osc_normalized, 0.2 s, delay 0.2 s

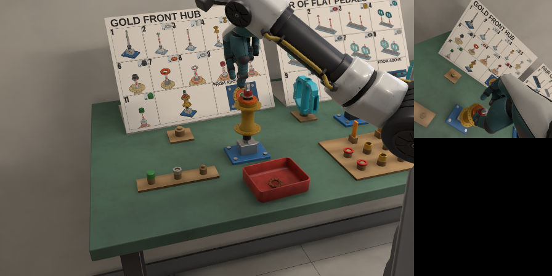R 471 -406 188, 0 0 -100, 72 -69 0, 18, tips 15 24 124, 15 70 126, 6 43 73, -10 41 64, -22 40 58. Base. Camera 164 245 458, 44 -75 -50, -87 -49 -4

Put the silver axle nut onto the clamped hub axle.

[0.153, 0.272, -0.047, 0.001, 0.004, 0.201, 0.64, 0.000, 0.000, 0.000, 0.000, 0.000, 0.000, 0.000, 0.000, 0.000, 0.000, -0.007, 0.005, 0.006, -0.001, 0.007, 0.000, 0.000, 0.000]
